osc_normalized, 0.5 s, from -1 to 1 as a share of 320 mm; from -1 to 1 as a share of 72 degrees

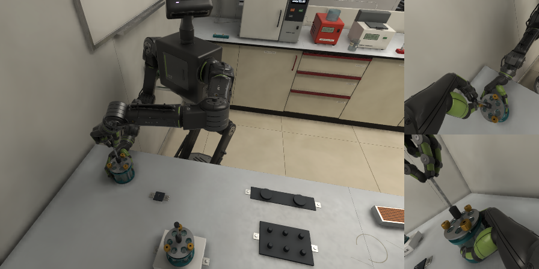R 515 86 37, 30 88 -37, 95 -28 12, 72, tips 16 11 124, 21 104 125, 4 91 126, -13 93 122, -27 93 108. L 516 85 205, 1 0 -100, -23 97 -1, 5, tips 16 -35 124, 24 -56 125, 6 -56 125, -10 -42 57, -22 -41 51. Base. Camera 726 740 824, -54 -49 -69, -68 73 1

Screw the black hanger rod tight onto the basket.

[0.000, -0.001, 0.000, 0.000, 0.000, 0.000, -0.18, 0.000, 0.000, 0.000, 0.000, 0.000, 0.000, 0.000, 0.000, 0.000, 0.000, 0.000, 0.000, 0.000, 0.000, 0.000, -0.004, -0.001, -0.004, 0.000, -0.008, -0.748, 1.00, 0.000, 0.000, 0.000, 0.000, 0.000, 0.000, 0.000, 0.000, 0.000, 0.001, -0.004, -0.003, 0.000, 0.000, 0.000, 0.000, 0.000, 0.000]
